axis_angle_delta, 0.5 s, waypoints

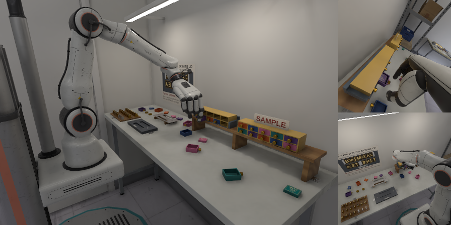R 565 -110 116, 12 -2 -99, -6 -100 1, 28, tips 21 33 177, 21 101 178, 9 63 100, -14 57 90, -31 57 80. Base. Camera -42 -792 405, 53 80 -28, 82 -57 -4

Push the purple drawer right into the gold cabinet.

position: 0.4 3.0 -0.6; rotation: 0.93 0.16 -0.34 0.2; gripper: 2.8; thumb: 0.0 -0.1 0.0; index: 0.0 0.0 0.0; middle: -0.1 0.0 0.5; ring: 0.0 0.0 0.4; little: 0.1 0.0 0.3
base: 0.0 0.0 0.0
